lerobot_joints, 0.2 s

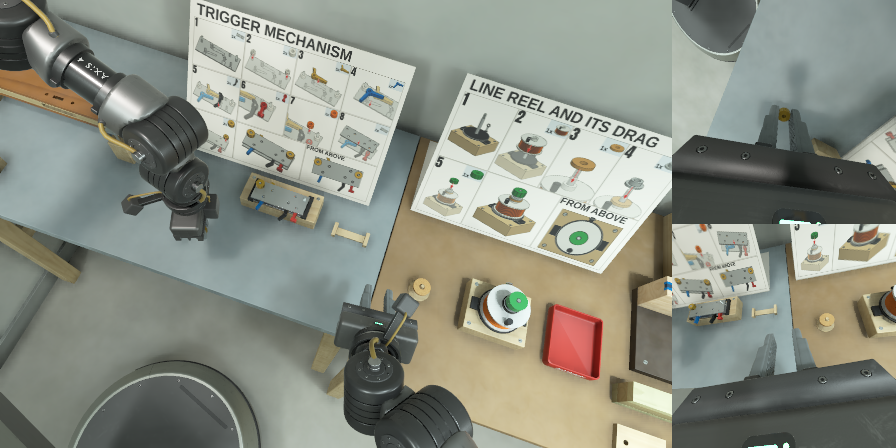R joints 72 56 -96 127 -26 -46 -77, 538 -221 146, 69 32 -65, 42 -91 0, 24. L joints 86 16 -109 104 -71 -9 126, 460 118 55, 0 0 -100, 78 63 0, 16. Torso joints 830. Base. Camera 309 -231 843, 37 18 -91, 61 -79 9
{"right_j1.pos": 71.8, "right_j2.pos": 56.4, "right_j3.pos": -96.1, "right_j4.pos": 126.6, "right_j5.pos": -25.8, "right_j6.pos": -46.2, "right_j7.pos": -77.4, "right_grip.pos": 21, "left_j1.pos": 85.7, "left_j2.pos": 16.2, "left_j3.pos": -108.7, "left_j4.pos": 103.7, "left_j5.pos": -71.4, "left_j6.pos": -8.7, "left_j7.pos": 125.7, "left_grip.pos": 14, "t1.pos": 830.0, "forward.pos": 0.0, "left.pos": 0.0, "turn_left.pos": 0.0}

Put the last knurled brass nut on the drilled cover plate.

{"right_j1.pos": 71.9, "right_j2.pos": 56.4, "right_j3.pos": -96.1, "right_j4.pos": 126.6, "right_j5.pos": -25.9, "right_j6.pos": -46.2, "right_j7.pos": -77.3, "right_grip.pos": 21, "left_j1.pos": 88.3, "left_j2.pos": 11.2, "left_j3.pos": -108.3, "left_j4.pos": 92.6, "left_j5.pos": -71.3, "left_j6.pos": -2.5, "left_j7.pos": 120.2, "left_grip.pos": 0, "t1.pos": 829.7, "forward.pos": 0.0, "left.pos": 0.0, "turn_left.pos": 0.0}
